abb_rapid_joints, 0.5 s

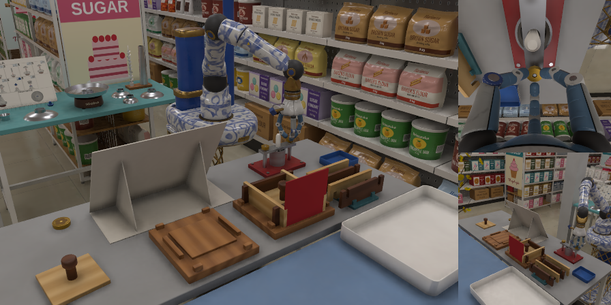R joints 36 38 58 103 -36 60 -113, 508 55 116, 0 2 -100, -86 52 1, 22, tips 0 -19 146, 16 9 145, -16 10 145. Torso joints 508. Base. Camera 1604 -944 700, -76 50 -41, 55 83 -1
MoveAbsJ [36.3,37.9,58.5,103.2,-36.0,60.0,-113.2], vmax, fine, tool0;
g_MoveTo 22.1;
Set_thumb [0.0,-19.4,145.6];
Set_index [16.4,9.2,145.4];
Set_middle [-16.4,9.5,145.5];
Set_torso [507.6];
Set_base [0.0,0.0,0.0];

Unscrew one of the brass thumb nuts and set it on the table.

MoveAbsJ [26.2,30.5,42.6,103.2,-23.4,55.5,-55.4], vmax, fine, tool0;
g_MoveTo 35.5;
Set_thumb [0.0,-26.1,146.6];
Set_index [22.3,13.2,147.1];
Set_middle [-21.8,13.0,146.6];
Set_base [0.1,0.2,0.0];
